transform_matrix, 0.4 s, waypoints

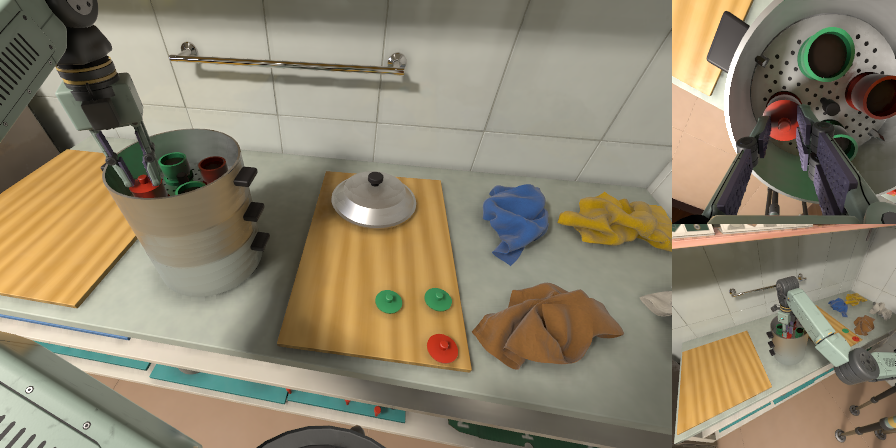R 719 263 254, 0 0 -100, 26 -96 0, 28. Base. Camera 238 -10 560, 72 -9 -69, -12 -99 0
matrix: 0.964 0.264 0.001 0.719 0.264 -0.964 0.001 0.263 0.001 -0.001 -1.000 0.254; gripper: 0.028
base: 0.000 0.000 0.000

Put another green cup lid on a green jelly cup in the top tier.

matrix: 0.964 0.264 0.000 0.714 0.264 -0.964 0.001 0.251 0.001 -0.001 -1.000 0.283
